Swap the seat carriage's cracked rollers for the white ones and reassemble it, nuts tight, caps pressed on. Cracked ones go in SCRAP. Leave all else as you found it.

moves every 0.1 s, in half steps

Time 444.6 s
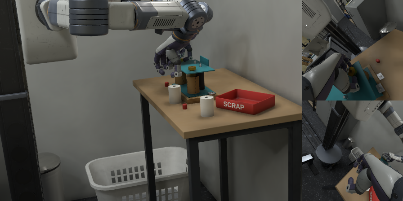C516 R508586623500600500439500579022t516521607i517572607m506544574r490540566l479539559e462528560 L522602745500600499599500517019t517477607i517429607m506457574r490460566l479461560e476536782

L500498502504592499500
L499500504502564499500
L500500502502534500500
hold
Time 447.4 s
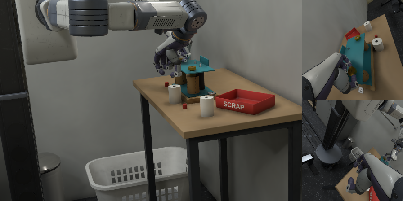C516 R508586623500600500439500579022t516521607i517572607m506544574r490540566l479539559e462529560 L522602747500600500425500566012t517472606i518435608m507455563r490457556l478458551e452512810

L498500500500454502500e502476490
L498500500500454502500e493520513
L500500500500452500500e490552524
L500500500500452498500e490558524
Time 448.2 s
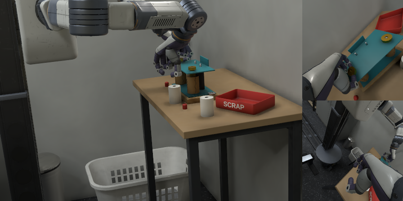C516 R508586623500600500439500579022t516521607i517572607m506544574r490540566l479539559e462529560 L522602747500600499401500485012t517472606i518435608m507455563r490457556l478458551e454524811

L498500500502380500500e572524430
L500500500502380500500
L500500500502378500500e571510414
L500500500501378502500
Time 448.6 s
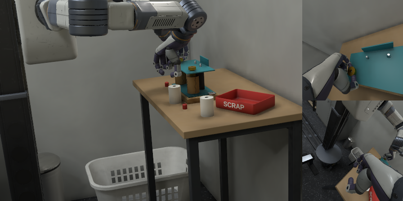C516 R508586623500600500439500579022t516521607i517572607m506544574r490540566l479539559e462529560 L521602746501600499440500420012t517472606i518435608m507455563r490457556l478458551e466528798

L500498500501378502500e556518418
Re500504502 L499500498501378502500e547502421
L499500498500380502500e542470417
L500500498500378502500e533478428
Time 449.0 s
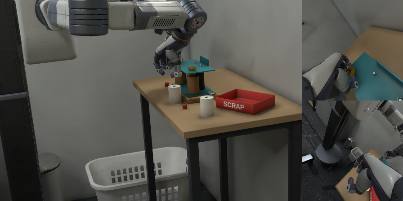C516 R508586623500600500439500579022t516521607i517572607m506544574r490540566l479539559e462528560 L521602746501600500504500400012t517472606i518435608m507455563r490457556l478458551e476528783

L500498498500396502500e522496448
L499500498499428504500e515490460
L497502497499456506500t503492497e513438445
L498500500497468503500e511412435
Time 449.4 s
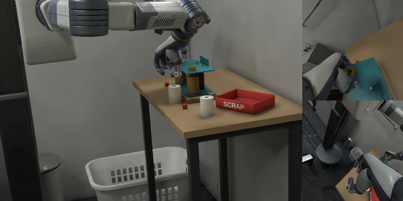C516 R508586623500600500439500579022t516521607i517572607m506544574r490540566l479539559e462529560 L521602746500600500555500417012t518472606i518435607m507455563r490457556l478458551e479523774

L502498500498472501500e505426442
L502498500498482500500
hold
hold
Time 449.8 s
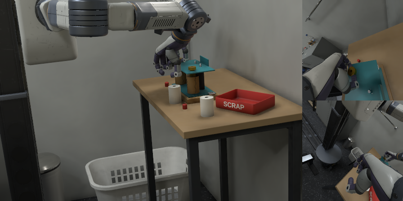C516 R508586623500600500439500579022t516521607i517572607m506544574r490540566l479539559e462529560 L521602746501600500563499423012t518472606i518435608m507455563r490457556l478458551e480513767

hold
L500500502500510502500t501493497i501508497
L500500502500524502500t500497499i500504499e498508516
L499500504500560502500t500501500i500499500e491508537
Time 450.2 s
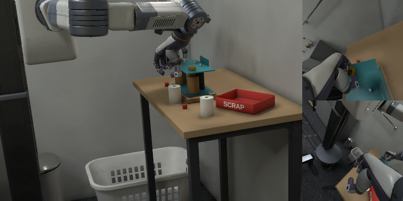C516 R508586623500600500439500579022t516521607i517572607m506544574r490540566l479539559e462529560 L521602746501600501556500417013t518473607i517434608m507455563r490457556l478458551e480513767

L499502504500596502500t499503500i500498500e487516557
L499502504500618502500t499504499i500496499e477514575
L498500501500626502500t499503500
L500498502500626500500t499502500i500498500
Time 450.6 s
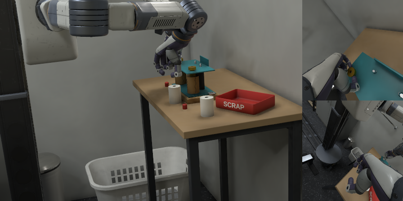C516 R508586623500600500439500579022t516521607i517572607m506544574r490540566l479539559e462529560 L521602747500600500484500401019t517477607i517431607m507455563r490457556l478458551e476515779

L500498500500628500500
L500500500500626500500i500499500m500501503r500502502l500501502e449468579
L500500500500624502500t500499500m500500506r500503504l501503503e440492593
L502500500498624500500m500500506r500502507l500502505e432512597
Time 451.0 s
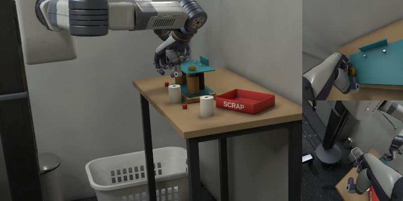C516 R508586623500600500439500579022t516521607i517572607m506544574r490540566l479539559e462529560 L522602747499600500417499445020t517477607i517430607m507455567r490459559l479461554e467510793

L502502500498624500500m500500506e425532602
L502500500498622500500m500501505r500500504l500500502
L502500500500616500500m500501504l501500502
L504498501498592500500r500500502e468476521
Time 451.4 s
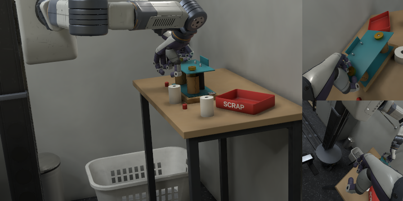C516 R508586623500600500439500579022t516521607i517572607m506544574r490540566l479539559e462529559 L522602747499600501402499519019t517477607i517429607m506456574r490460564l478461557e455513808

L504498501498564500500r500500502l501500502
L504498501498546500500
L500500498498540500500l500500501e507462479
L502500500500540500500l500500501e510462476
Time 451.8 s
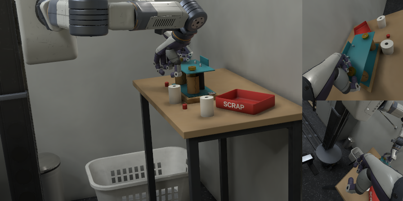C516 R508586623500600500439500579022t516521607i517572607m506544574r490540566l479539559e462529560 L522602746499600500413499550018t517477607i517429607m506457574r490460566l479461559e453507807

L502500500500540500500e504488491
L504500501500542500500
L502500499500546500500e479584548
L500502500500550500500
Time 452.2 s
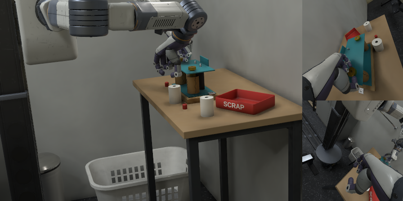C516 R508586623500600500439500579022t516521607i517572607m506544574r490540566l479539559e462529560 L522602746499600501430499572019t517477607i517429607m506457574r490460566l479461560e453511809

L500502502500552500500
L500500500500554500500
L499500498500570500500
L500500498500590500500
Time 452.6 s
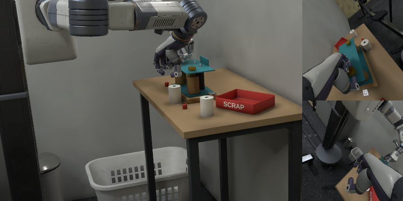C516 R508586623500600500439500579022t516521607i517572607m506544574r490540566l479539559e462529560 L522602746499600501464499593019t517477607i517429607m506457574r490460566l479461560e452526813

L500500498498608500500e549552458
L501500496498618500500
L499500496500622500500
L497502495502626500500e577518407
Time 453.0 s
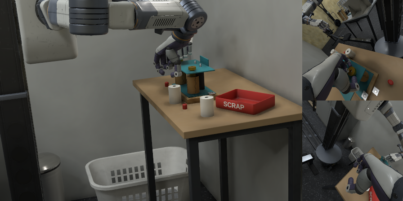C516 R508586623500600500439500579022t516521607i517572607m506544574r490540566l479539559e462528560 L522602746500600500538500592019t517477607i517429607m506457574r490460566l479461560e463535803

L499500498502626500500
L498500500502626500500e565494398
L498498500502628500500
L498500501502626499500
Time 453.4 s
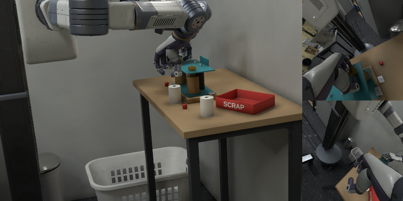C516 R508586623500600500439500579022t516521607i517572607m506544574r490540566l479539559e462528560 L522602745500600499594500535019t517477607i517429607m506457574r490460566l479461560e475535785

L498502501502612499500e531486435
L499500504502592499500
L499498504504562499500
L500500502
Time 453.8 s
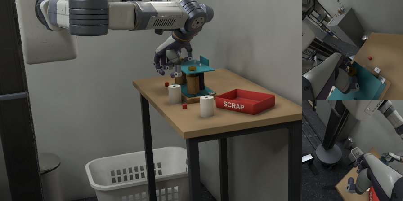C516 R508586623500600500439500579022t516521607i517572607m506544574r490540566l479539559e462528560 L521602745500600500598500481019t517477607i517429607m506457574r490460566l479461560e479533776

hold
hold
L502500500500500500500
L500500500
hold
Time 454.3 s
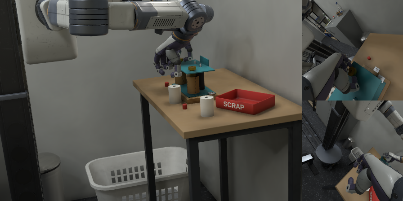C516 R508586623500600500439500579022t516521607i517572607m506544574r490540566l479539559e462528560 L522602746500600500598500480019t517477607i517429607m506457574r490460566l479461560e479533775

Lt500495500i500505500
L500500500500498500500
L500500500500494500500i500505500
L500500500500490500500t500502499
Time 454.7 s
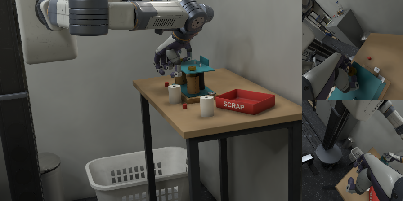C516 R508586623500600500439500579022t516521607i517572607m506544574r490540566l479539559e462528560 L521602745500600500598500482013t517474607i517434608m507457574r490460566l479461560e479533776

L500500500500482500500t500500499i500502499
L502500500500462500500t501497498i501504498m500500497r500500497l500499498
L502500500500438500500t501494498i501505498l501500497e493506521
L502500500500412500500m500500497r500500497l501500497
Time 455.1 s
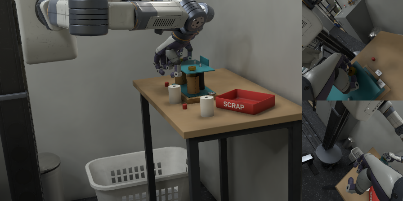C516 R508586623500600500439500579022t516521607i517572607m506544574r490540566l479539559e462528560 L522602745500600500599500511013t517473606i518434607m507456571r490460563l479461557e478535778

L502500500500392500500t501494499i501507498m500500497r500500497l501499497
L501500502500382500500m500500497r500500497l501500498e459506581
L501500502500382500500m500500497r500500497l500500498
L501500502500382500500m500500497r500500497l500500498e439496595
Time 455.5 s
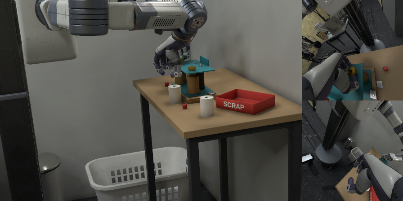C516 R508586623500600500439500579022t516521607i517572607m506544574r490540566l479539559e462528560 L522602746500600501565499576012t517473607i518435608m507456567r490460560l479460554e471535791

L501500502498380500500
L501500504499380498500m500500497r500499498l500499498e425482592
L501500504499382498500
L499502504500386498500e434460563
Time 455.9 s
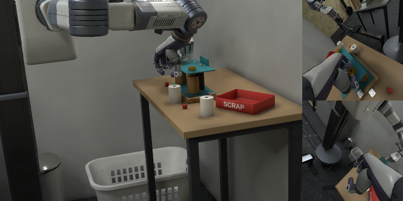C516 R508586623500600500439500579022t516521607i517572607m506544574r490540566l479539559e462529559 L522601746499600501493499600012t517473607i518435608m507456564r490459558l479459552e458533807

L500502502500394498500m500499498r499499499l500499499
L500502502499410498500e466438525
L500502502499430498500
L500502500500446500500r500499499
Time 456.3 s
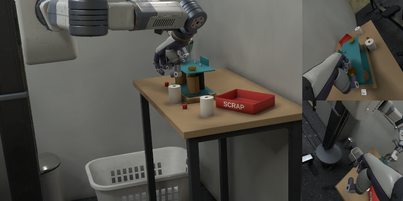C516 R508586623500600500439500579022t516521607i517572607m506544574r490540566l479539559e462529560 L522601746500600500445500583012t517473607i518435608m507455563r490458557l478458551e451523813

L500502500500452500500e510422476
L500502502500452500500e514418468
L498500501500452500500e511436472
L498502500500452502500e501484494
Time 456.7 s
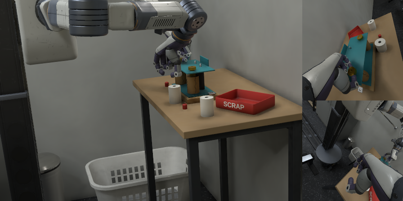C516 R508586623500600500439500579022t516521607i517572607m506544574r490540566l479539559e462529560 L522601747500600500419499559012t517473607i518435608m507455563r490458556l478458551e453509809

L498502500500452502500e493524515
L500502500500452500500e490552524
L500502500500452500500e493562523
L498502500500434500500e498578518
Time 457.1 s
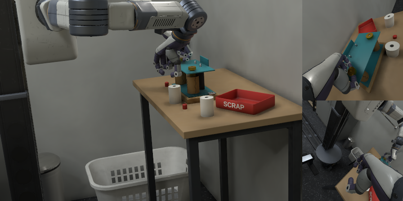C516 R508586623500600500439500579022t516521607i517572607m506544574r490540566l479539559e462529560 L522601747499600500405499532012t517473607i518435608m507455563r490458556l478458551e451516812

L498502501500408500500
L498502501500388500500
L498500500502380500500
L498500500502378500500e571520432
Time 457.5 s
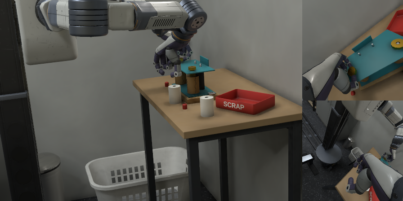C516 R508586623500600500439500579022t516521607i517572607m506544574r490540566l479539559e462529560 L522601747500600499407499463012t517473607i518435608m507455563r490458556l478458551e457526808

L498500500502378500500
L498502500502378500500e569512415
L498502500501380502500
L499500498501378502500e553516420
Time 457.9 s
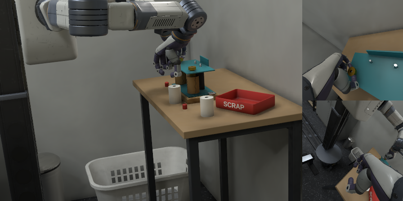C516 R508586623500600500439500579022t516521607i517572607m506544574r490540566l479539559e462529560 L521601746501600499460500408012t517473607i518435608m507455562r490458556l478458551e470529794

Re500494502 L499502498501380504500e546494418
L499502498501378502500e542470415
L500500498500380502500e530480433
L500500498500402502500e519500455
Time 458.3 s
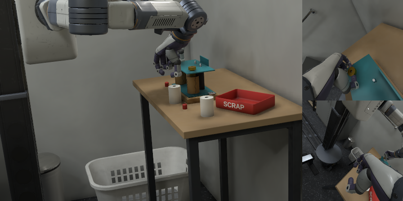C516 R508586623500600500439500579022t516521607i517572607m506544574r490540566l479539559e462528560 L521601746502600500536500407012t517473607i518435608m507455562r490458556l478458551e477527780

L497502495499436504500e512486464
L497502497499460504500e511428445
L498500500497470503500e509406432
L502496500498474500500e505426444
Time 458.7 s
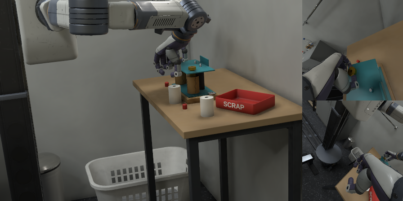C516 R508586623500600500439500579022t516521607i517572607m506544574r490540566l479539559e462528560 L521601746500600500560500420012t518473607i518435608m507455562r490458556l478458551e480517770

L502494500
L501492502
L500492502500500502500
L500494500
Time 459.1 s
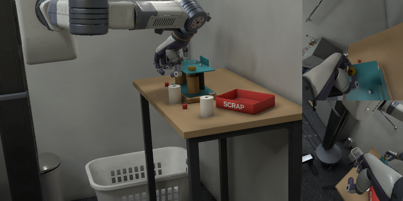C516 R508586623500600500439500579022t516521607i517572607m506544574r490540566l479539559e462528560 L521600746501600500563499423013t518473607i518435608m507455562r490458556l478458551e480513767

hold
hold
hold
R505500515 L500492500
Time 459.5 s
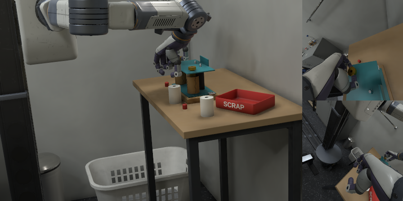C516 R508586623500600500439500579022t516521607i517572607m506544574r490540566l479539559e462528560 L521600746500600500563500422013t518473607i518435608m507455562r490458556l478458551e480513767

R509500533 L498484500500502500500
R519500562 L496476501500510500500
R524500584 L490476506500522500500
R530498603 L479472510500534500500e482472533
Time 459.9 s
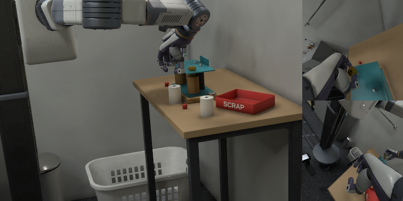C516 R512586635500600500439500579022t516521607i517572607m506544574r490540566l479539559e470526564 L520596746500600500556500417013t518473607i518435608m507455562r490458556l478458551e478509768

R530498612 L468474513500542500500e478472544
R531498616 L461478516500548500500e476478552
R531500616 L457488517500550500500e472484559
R533502614 L455496518500550500500e473490555
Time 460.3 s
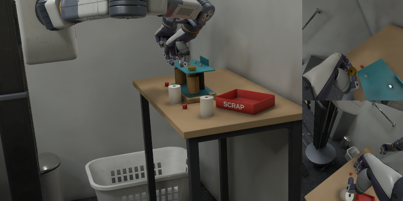C516 R518586657499600499439500579022t516521607i517572607m506544574r490540566l479539559e486522576 L513592749501600500527500404013t518473607i518435608m507455562r490458556l478458551e474505777

R534504612 L453506518500550500500e472488549
R534504612 L455514516500550502500e475486539
R532504612 L458522515500550502500e477488536
R531506614 L461528516500550500500e479500538
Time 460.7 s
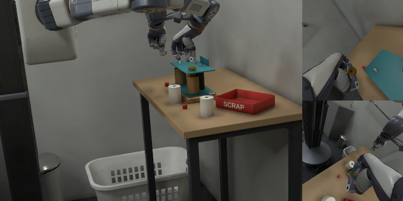C516 R524587679500600499439500579022t516521607i517572607m506544574r490540566l479539559e499520593 L504595752500600500494500400013t518473607i518435608m507455562r490458556l478458551e469503786

R531512614 L464534514500550500500e480526551
R531516614 L468538513500552500500e480554559
R532520610 L473542512500552500500e477566564
R527528597 L477544511500550500500e473570564
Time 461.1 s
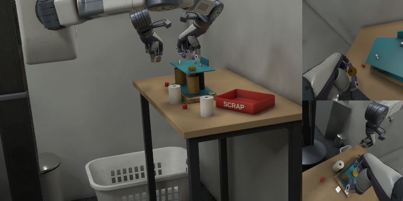C516 R530590700500600499439500579022t516521607i517572607m506544574r490540566l479539559e508522613 L498602755500600500461500408013t518473607i518435608m507455562r490458556l478458551e465510796

R523536579 L477546509500550500500e470566557
R513544548 L480546506500550500500e467562554
R507548522 L482546506500552500500e464552547
R501544502 L485548505500552500500e461554546
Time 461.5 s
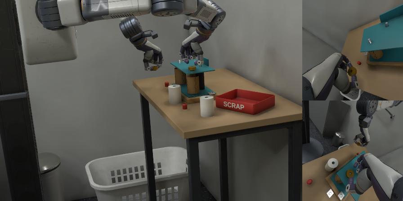C516 R532598709500600500439500579022t516521607i517572607m506544574r490540566l479539560e511527625 L495611756499600500433499426013t518473607i518435608m507455562r490458556l478458551e459522806

R500534498 L487548505499552498500e455552545
R500522500500500498500 L487548505499550498500e450558546
R500514500e501504502 L488546506500548500500e449552542
Re500504498 L491542504500542500500e453546534
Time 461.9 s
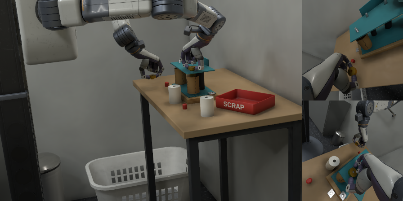C516 R532602709500600500439501579022t516521607i517572607m506544574r490540566l479539560e511529625 L492620757499600500413499451013t518473607i518435608m507455562r490458556l478458551e450532814

L493538503500538500500e456536531
L496530501499530498500e462532522
L498524501498524500500e469522518
L498518501498518500500e475520513
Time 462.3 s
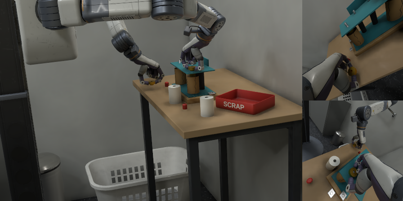C516 R532603709501600500439501579022t516521607i517572607m506544574r490540566l479539560e511530625 L492626757499600500405499469013t518473607i518435608m507455562r490458556l478458551e443538819

L498514501500516500500e481512510
Le486510507
hold
hold
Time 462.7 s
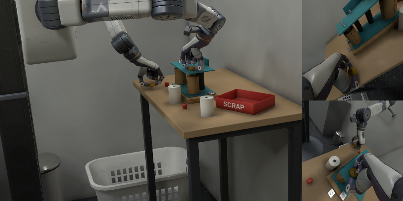C516 R532602709501600500439500579022t516521607i517572607m506544574r490540566l479539560e511530625 L491627757499600500403499475013t518473607i518435608m507455562r490458556l478458551e440540820

hold
R500502500500498500500t501505500i501495500 L500508500
R502502500500496502500 L500516500500500498500
R502500500501494502500i501495500 L500522500
R502500500502494500500i500495500 L502518500
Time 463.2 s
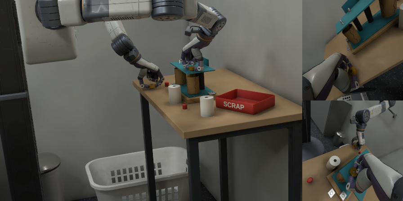C516 R532603709500600500438500578015t517526607i518567607m506544574r490540566l479539560e511531626 L491630757500600500403500474013t518473607i518435608m507455562r490458556l478458551e440542820

R500500500500494500500t500502499i500495500
R500500500498492500500t500503498i501495498m500500499r500500499l500500499
R500500500500488500500t500509496i502490495m500500497r500500497l500500497
R502500500500482500500t501515494i503485492m500500497
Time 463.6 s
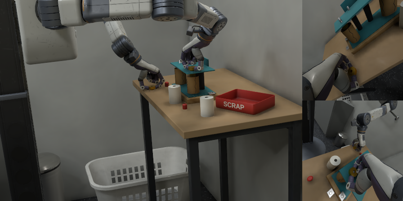C516 R532603709500600500433500575012t518527606i518565607m506544572r490540565l479539558e511531627 L492631757500600500403500474013t518473607i518435608m507455562r490458556l478458551e441543820

R500498502500462500500m500500497r500500497l501500497
R501498502500438500500t501516494i503483492m500500497r500500497
R499500504500410500500m500500497l501501498
R499500506500390500500t501516493m500500497r500500497l500501498 Lt499495498i501507496r500499499
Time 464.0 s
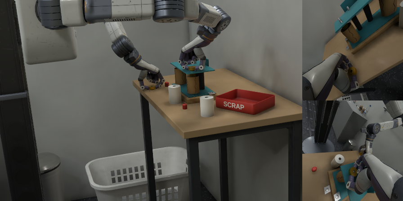C516 R532603709500600500411500546011t518528606i518564607m506544568r490540561l479540555e512534638 L491631757500600500403500474013t518473607i518435608m507455562r490458556l478458551e441543820

R497500505500380500500m500500497l500500498
R495500503498378500500m500500497r500501497l500500498
R493500503498376500500
R494500501498376500500m500501498l500501498
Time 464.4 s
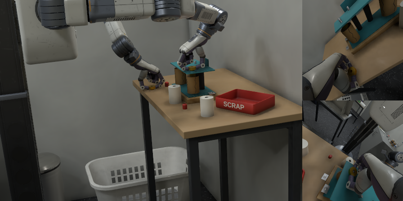C516 R531603709500600500405500469011t519528606i518564607m506544565r490541558l479540553e509535658 L492631757500600500403500474012t517473607i518435607m507455562r490457556l478458551e441543820

R494500499498376500500m500501498r500501499
R494500499498376500500e489462530
R497500497500376500500
R497500495500376500500r499501499l500501500
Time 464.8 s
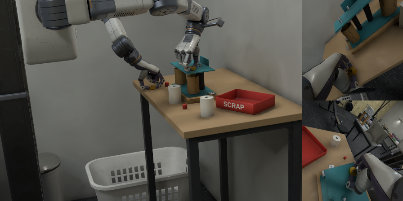C516 R531603709500600500456500410011t519528606i518564607m506545563r490542557l478541551e507529664 L492631757500600500403500474012t517473607i518435607m507455562r490457556l478458551e441543820

R499500496500376498500
R501500496500376498500
R503500497500374500500
R505500497500376500500
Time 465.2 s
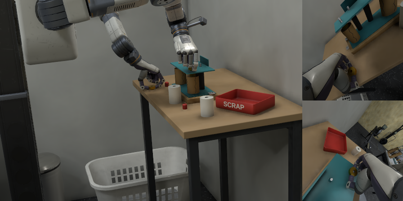C516 R531603708500600500535500406011t518528606i518564607m506545563r490542556l478542551e508520659 L491631757500600500403500474012t517473607i518435607m507455562r490457556l478458551e440543820

R504500499500376500500e511476425
R504500499500378500500e516504405
R504500499500378500500
R506500501500378498500
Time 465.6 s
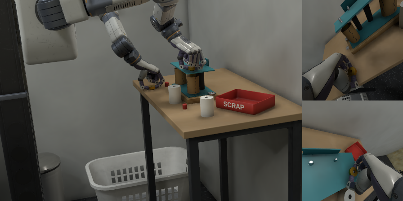C516 R532603708499600500592500461011t518528606i518564608m506545563r490542556l478542551e511517643 L492631757500600500403500474012t517473607i518435607m507455562r490457556l478458551e440543820

R504500501500378498500
R504500501500378500500 L500502502
R503500503501378502500
R503500503502380500500
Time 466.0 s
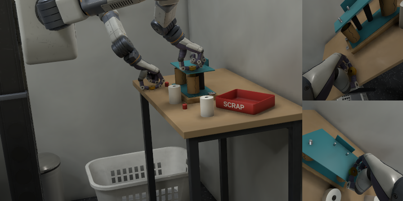C516 R532603708500600499592500539011t517528606i518564608m506545563r490542556l478542551e509514625 L491631757500600500403500474012t517473607i518435607m507455562r490457556l478458551e440543820

R501500502502398500500e486488445
R501500502500424500500e492498465
R501500502500458500500
hold
